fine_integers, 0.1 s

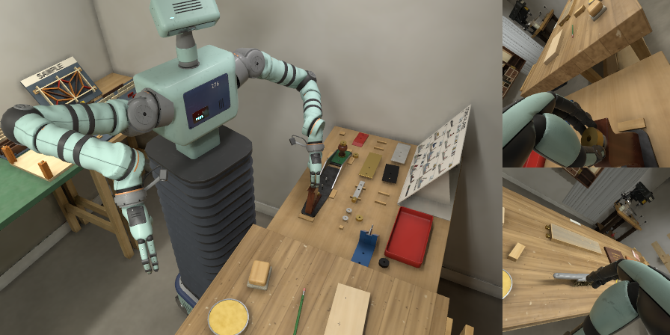R 397 -465 420, 0 0 -100, 87 -50 0, 81, tips 13 -10 103, 18 89 104, 3 90 105. L 355 214 140, -1 2 -100, -75 66 2, 19, tips 12 -23 104, 20 -55 105, 5 -56 105. Base. Camera 946 -677 1081, -55 54 -63, 72 69 -5
39711,-46533,42008,-27165,-15747,-73,8060,1260,-1034,10330,1783,8898,10428,339,8962,10528,35490,21430,14033,-12928,28605,288,1921,1223,-2333,10403,1984,-5470,10504,544,-5558,10469,0,0,0

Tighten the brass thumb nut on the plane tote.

39723,-46554,41998,-27151,-15741,-91,8060,1258,-1031,10331,1785,8896,10429,337,8961,10529,35573,21512,14083,-6173,30841,12,443,1390,-3919,9938,1846,-4609,10293,541,-4783,10196,-11,2,2
